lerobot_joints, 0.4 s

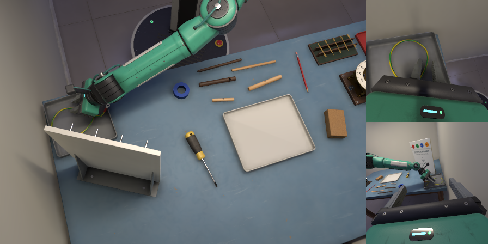R joints -15 23 43 125 -82 74 -47, 438 -403 304, 74 65 -18, 66 -75 -4, 110. L joints 66 -5 -96 37 -69 34 -49, 725 -175 39, 19 -64 -74, -96 -30 1, 25. Torso joints 742. Camera 1024 225 1039, -34 -4 -94, -31 95 7
{"right_j1.pos": -14.8, "right_j2.pos": 23.0, "right_j3.pos": 42.7, "right_j4.pos": 125.4, "right_j5.pos": -82.3, "right_j6.pos": 73.8, "right_j7.pos": -46.6, "right_grip.pos": 100, "left_j1.pos": 65.6, "left_j2.pos": -5.4, "left_j3.pos": -96.4, "left_j4.pos": 36.9, "left_j5.pos": -69.0, "left_j6.pos": 34.3, "left_j7.pos": -48.7, "left_grip.pos": 22, "t1.pos": 741.5}

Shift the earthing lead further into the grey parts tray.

{"right_j1.pos": -14.8, "right_j2.pos": 23.0, "right_j3.pos": 42.7, "right_j4.pos": 125.3, "right_j5.pos": -82.3, "right_j6.pos": 73.8, "right_j7.pos": -46.6, "right_grip.pos": 100, "left_j1.pos": 63.3, "left_j2.pos": -7.6, "left_j3.pos": -94.6, "left_j4.pos": 31.7, "left_j5.pos": -68.0, "left_j6.pos": 34.6, "left_j7.pos": -53.5, "left_grip.pos": 22, "t1.pos": 741.6}
